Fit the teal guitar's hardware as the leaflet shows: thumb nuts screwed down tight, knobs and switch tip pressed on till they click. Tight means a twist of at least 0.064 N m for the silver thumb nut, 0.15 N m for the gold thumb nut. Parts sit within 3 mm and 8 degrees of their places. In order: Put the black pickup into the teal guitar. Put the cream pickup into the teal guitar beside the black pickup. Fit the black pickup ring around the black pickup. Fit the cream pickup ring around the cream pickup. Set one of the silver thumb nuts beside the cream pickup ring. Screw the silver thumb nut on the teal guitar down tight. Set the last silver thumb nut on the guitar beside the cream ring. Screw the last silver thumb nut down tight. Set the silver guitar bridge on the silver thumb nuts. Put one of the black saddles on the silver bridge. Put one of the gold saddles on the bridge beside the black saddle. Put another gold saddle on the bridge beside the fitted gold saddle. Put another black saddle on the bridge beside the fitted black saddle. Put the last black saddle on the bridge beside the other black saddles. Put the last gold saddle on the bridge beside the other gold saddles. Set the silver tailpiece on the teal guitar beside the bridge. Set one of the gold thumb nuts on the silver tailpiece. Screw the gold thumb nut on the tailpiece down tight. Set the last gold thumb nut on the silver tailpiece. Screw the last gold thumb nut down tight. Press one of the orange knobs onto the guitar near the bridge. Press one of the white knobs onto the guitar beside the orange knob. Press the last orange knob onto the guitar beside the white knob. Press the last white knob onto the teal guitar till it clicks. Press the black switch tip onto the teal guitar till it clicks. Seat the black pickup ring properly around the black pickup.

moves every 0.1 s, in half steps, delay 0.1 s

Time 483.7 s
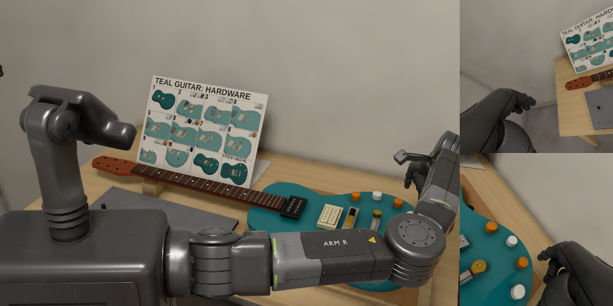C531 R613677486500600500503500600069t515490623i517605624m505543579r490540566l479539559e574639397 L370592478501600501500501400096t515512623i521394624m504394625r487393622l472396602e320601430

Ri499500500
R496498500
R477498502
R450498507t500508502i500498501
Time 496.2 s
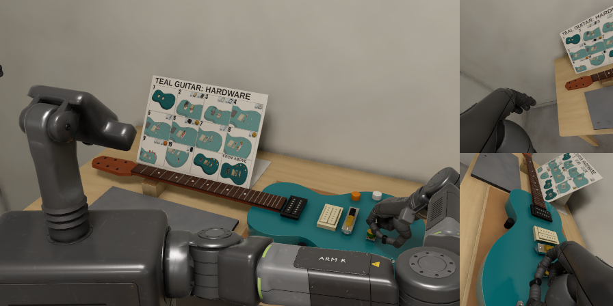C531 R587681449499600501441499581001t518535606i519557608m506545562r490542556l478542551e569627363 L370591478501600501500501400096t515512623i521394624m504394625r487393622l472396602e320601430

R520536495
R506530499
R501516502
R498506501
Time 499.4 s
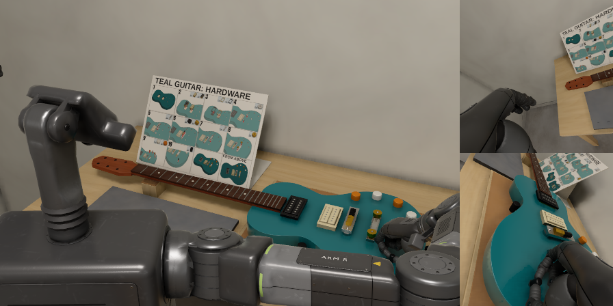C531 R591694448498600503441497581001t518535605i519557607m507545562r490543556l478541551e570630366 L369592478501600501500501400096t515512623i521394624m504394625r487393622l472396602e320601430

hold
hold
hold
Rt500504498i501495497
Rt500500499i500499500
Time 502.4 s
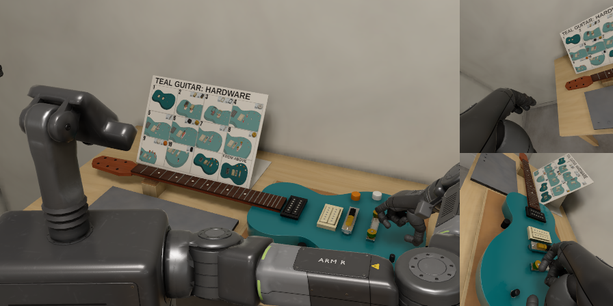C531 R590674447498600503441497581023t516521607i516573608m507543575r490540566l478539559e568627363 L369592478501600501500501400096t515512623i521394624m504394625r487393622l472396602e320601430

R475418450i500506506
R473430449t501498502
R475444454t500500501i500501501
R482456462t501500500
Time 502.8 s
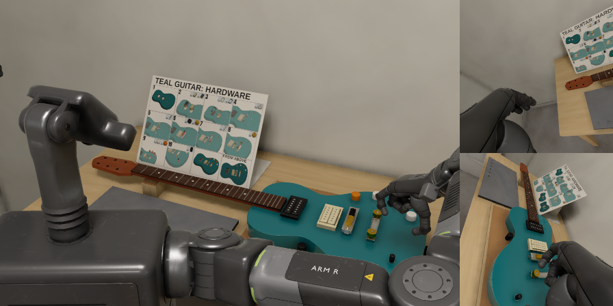C531 R585656436498600503441497581039t515509616i515584616m507543575r490540566l478539559e564623355 L369591478501600501500501400096t515512623i521394624m504394625r487393622l472396602e320601430

R488474479
hold
R496498502
hold
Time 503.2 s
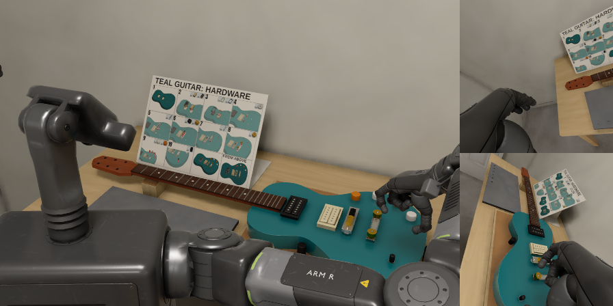C531 R583652432498600503441497581039t515509615i515584617m507543575r490540566l478539559e562622351 L369591478501600501500501400096t515512623i521394624m504394625r487393622l472396602e320601430

hold
R487504520
R475512539500504500500t500498503i500503504
R460518560500516500500t500495508i500506509
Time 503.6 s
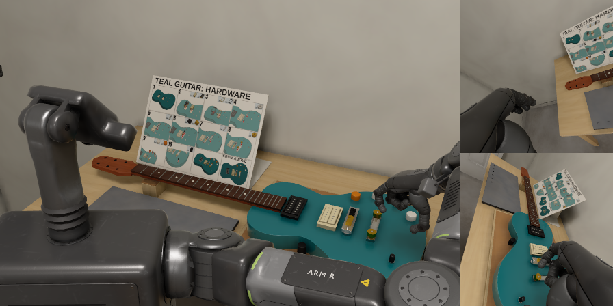C531 R582652434498600503441497581039t515509615i515584617m507543575r490540566l478539559e562622351 L370591477501600501500501400096t515512623i521394624m504394625r487393622l472396602e320601430

R453520568498530501500t498496508
R448520572497536499500t499498505
R448522572499538498500t502499502
R447522575502540499500t503499501
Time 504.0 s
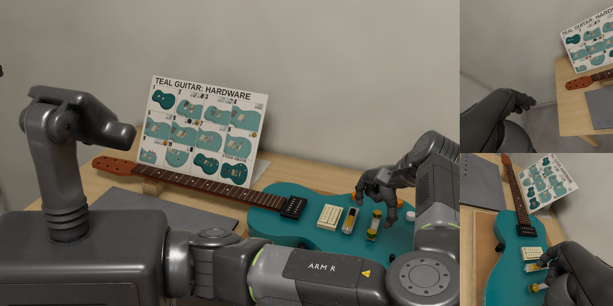C531 R573657447499600501458498591047t514505624i515590626m507543575r490540566l478539559e563620354 L369591478501600501500501400096t515512623i521394624m504394625r487393622l472396602e320601430

R448522576500540500500
R448522576500540500500t499499500
R450524576499540498500
R449522574502538499500e502450564
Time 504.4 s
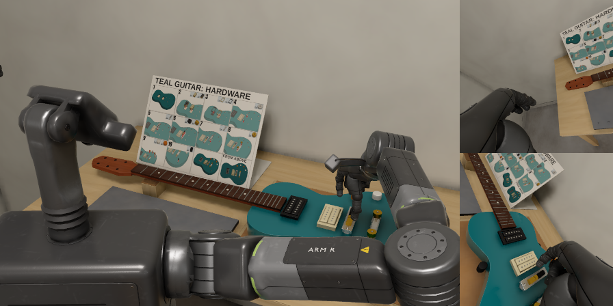C531 R563662462499600501485499599048t516503625i515590626m507543575r490540566l478539559e564613360 L369591478501600501500501400096t515512623i521394624m504394625r487393622l472396602e320600430

R447522575502538499500t499500500e505454573
R447522575500538500500e507466583
R447524575500540500500
R449524574500538500500
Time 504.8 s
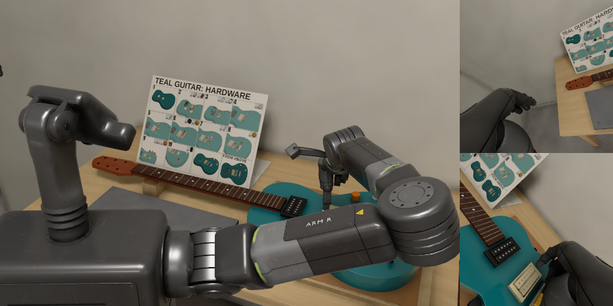C531 R553667477500600500512500599048t515503625i515590626m507543575r490540566l478539559e565605375 L369592478501600501500501400096t515512623i521394624m504394625r487393622l472396602e320600430

R453522572502536499500e517522603
R456526566502534499500e511520599
R461532561502530499500
R467540547500518500500e487496582
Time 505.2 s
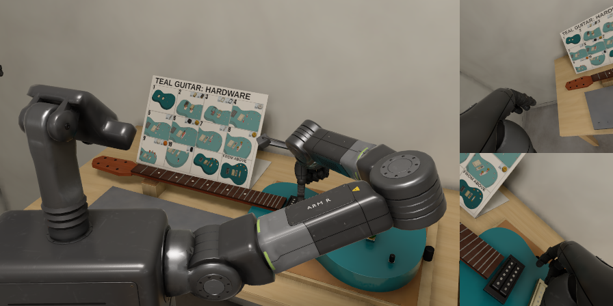C531 R544673491500600500536500593048t515503625i515590626m507543575r490540566l478539559e568606395 L369592478501600501500501400096t515512623i521394624m504394625r487393622l472396602e320600430

R474548533e491506560
R486546516
R495538504
R500524500
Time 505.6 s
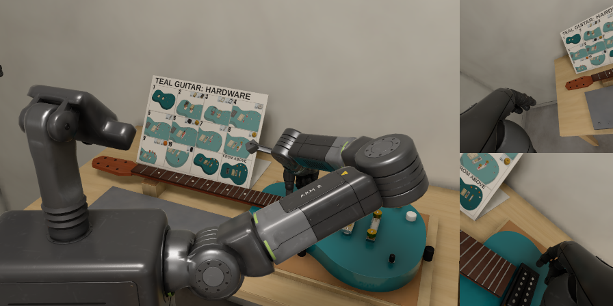C531 R539682497500600499541501591048t515503625i515590626m507543575r490540566l478539559e566606409 L369592478501600501500501400096t515512623i521394624m504394625r487393622l472396602e320601431

hold
hold
R499498498
hold
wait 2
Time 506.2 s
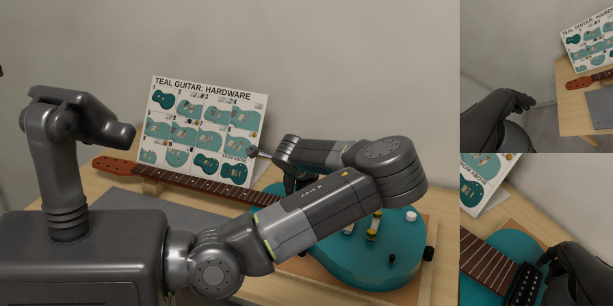C531 R540684497500600500540500591048t515503625i515590626m507543575r490540566l478539559e566607410 L369592478501600501500501400096t515512623i521394624m504394625r487393622l472396602e320601430

R499498498
R500498496
hold
R499498498
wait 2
R501506502
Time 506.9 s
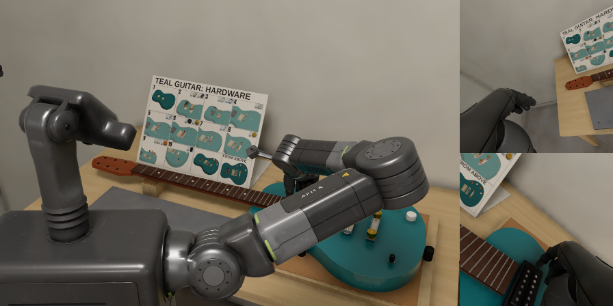C531 R540684497500600500540500591048t515503625i515590626m507543575r490540566l478539559e566608409 L369592478501600501500501400096t515512623i521394624m504394625r487393622l472396602e320601430

R501514502
R501514502
R500510500
R499508498
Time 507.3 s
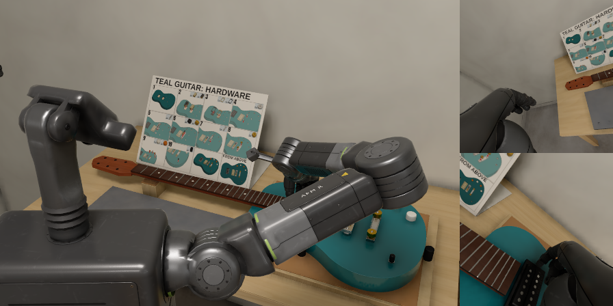C531 R540687497500600500540500591048t515503625i515590626m507543575r490540566l478539559e566608411 L369592478501600501500501400096t515512623i521394624m504394625r487393622l472396602e320601430

R499506498
R500504500
R502504499
hold
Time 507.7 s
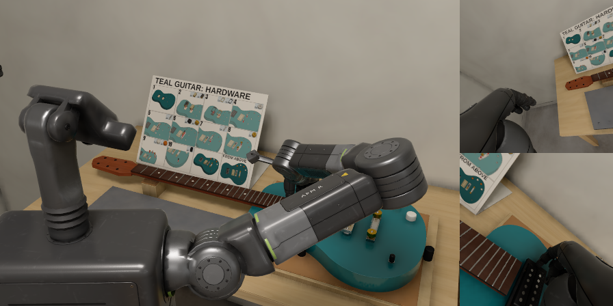C531 R540688497500600500540500591048t515503625i515590626m507543575r490540566l478539559e566609411 L369592478501600501500501400096t515512623i521394624m504394625r487393622l472396602e320601430

R504504498
R504504500
hold
R502506499
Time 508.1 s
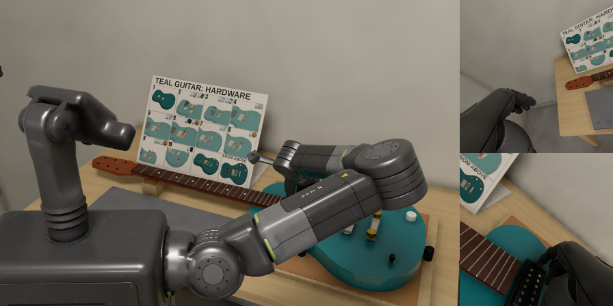C531 R540688497500600500540500591049t515503625i515590626m507543575r490540566l478539559e566609411 L369592478501600501500501400096t515512623i521394624m504394625r487393622l472396602e320601430

hold
R497496499
R497492499
R497484499
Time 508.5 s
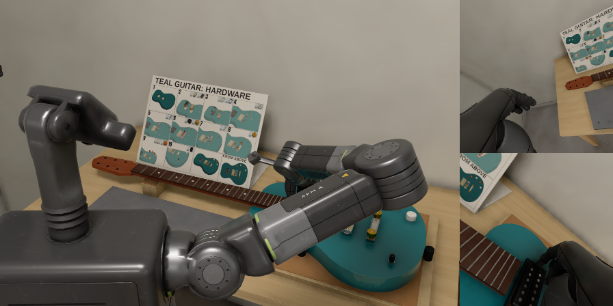C531 R541689497500600500541500591049t515503625i515590626m507543575r490540566l478539559e566609411 L369592478501600501500501400096t515512623i521394624m504394625r487393622l472396602e320601430

R499478498
R499472498
R499472498
R499480498
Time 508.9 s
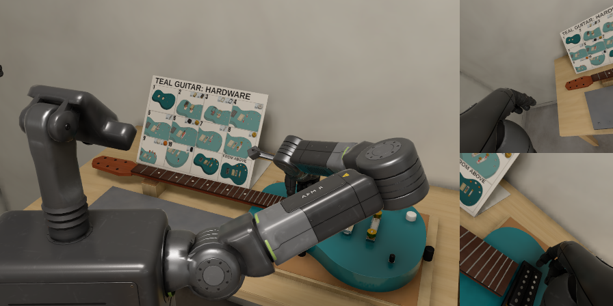C531 R540685497500600500540500591049t515503625i515590626m507543575r490540566l478539559e566608410 L369592478501600501500501400096t515512623i521394624m504394625r487393622l472396602e320601430

hold
hold
hold
R498476501
R499452498
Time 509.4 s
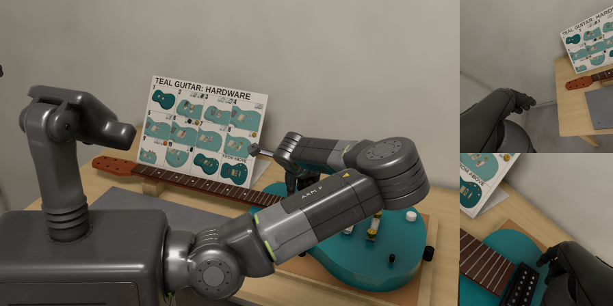C531 R541683497500600500540500591049t515503625i515590626m507543575r490540566l478539559e566608409 L369592478501600501500501400096t515512623i521394624m504394625r487393622l472396602e320601430

R500428496
R502416486
R506406472
R508408458
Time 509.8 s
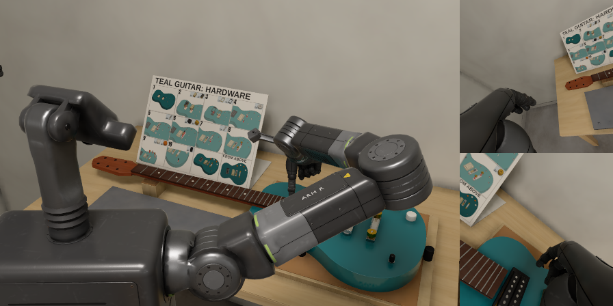C531 R541671496500600500541500591049t515503625i515590626m507543575r490540566l478539559e566604404 L369592478501600501500501400096t515512623i521394624m504394625r487393622l472396602e320601430

R511418450
R512430447
R512444452
R509454460
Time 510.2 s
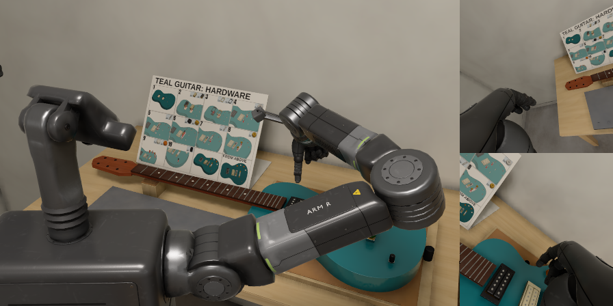C531 R543654487500600500540500591049t515503625i515590626m507543575r490540566l478539559e567606393 L369592478501600501500501400096t515512623i521394624m504394625r487393622l472396602e320601430

R506474475
hold
R499500498
hold
